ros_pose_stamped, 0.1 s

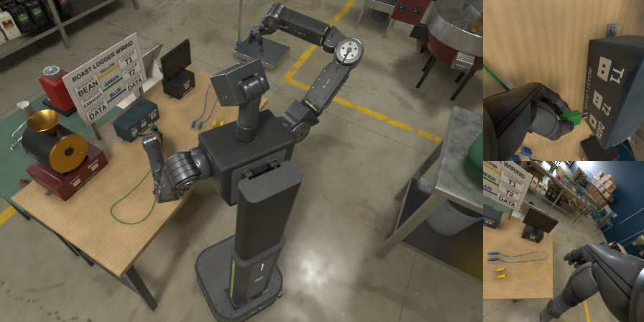R 487 -295 1361, 0 0 -100, 100 0 0, 81, tips 13 -10 103, 18 89 104, 3 89 105, -11 90 102, -24 88 86. L 665 164 918, 92 -39 -1, 0 -4 100, 8, tips 12 -28 104, 19 -49 105, 5 -48 105, -8 -35 47, -18 -35 43. Base. Camera -504 370 2096, 52 -34 -79, -49 -87 5
right_pose: {position: {x: 0.4869, y: -0.2949, z: 1.3606}, orientation: {x: -0.708, y: -0.706, z: 0.000, w: 0.000}}
right_gripper: {position: 0.0806}
right_thumb: {thumb_x: 0.0125, thumb_y: -0.0103, thumb_z: 0.1033}
right_index: {index_x: 0.0178, index_y: 0.0890, index_z: 0.1043}
right_middle: {middle_x: 0.0033, middle_y: 0.0895, middle_z: 0.1053}
right_ring: {ring_x: -0.0106, ring_y: 0.0899, ring_z: 0.1022}
right_little: {little_x: -0.0237, little_y: 0.0878, little_z: 0.0858}
left_pose: {position: {x: 0.6651, y: 0.1638, z: 0.9178}, orientation: {x: 0.602, y: 0.381, z: 0.399, w: 0.578}}
left_gripper: {position: 0.0079}
left_thumb: {thumb_x: 0.0124, thumb_y: -0.0279, thumb_z: 0.1039}
left_index: {index_x: 0.0190, index_y: -0.0486, index_z: 0.1052}
left_middle: {middle_x: 0.0048, middle_y: -0.0484, middle_z: 0.1049}
left_ring: {ring_x: -0.0081, ring_y: -0.0352, ring_z: 0.0470}
left_little: {little_x: -0.0181, little_y: -0.0346, little_z: 0.0428}
base: {forward: 0.0000, left: 0.0000, turn_left: 0.000}

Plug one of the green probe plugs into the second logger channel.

right_pose: {position: {x: 0.4867, y: -0.2949, z: 1.3606}, orientation: {x: -0.708, y: -0.706, z: 0.000, w: 0.000}}
left_pose: {position: {x: 0.6818, y: 0.1701, z: 0.9022}, orientation: {x: 0.586, y: 0.402, z: 0.397, w: 0.581}}
left_gripper: {position: 0.0000}
left_thumb: {thumb_x: 0.0147, thumb_y: -0.0448, thumb_z: 0.0974}
left_index: {index_x: 0.0178, index_y: -0.0397, index_z: 0.1020}
left_middle: {middle_x: 0.0043, middle_y: -0.0399, middle_z: 0.1010}
left_ring: {ring_x: -0.0081, ring_y: -0.0353, ring_z: 0.0467}
left_little: {little_x: -0.0178, little_y: -0.0346, little_z: 0.0428}
base: {forward: 0.0000, left: -0.0001, turn_left: 0.000}
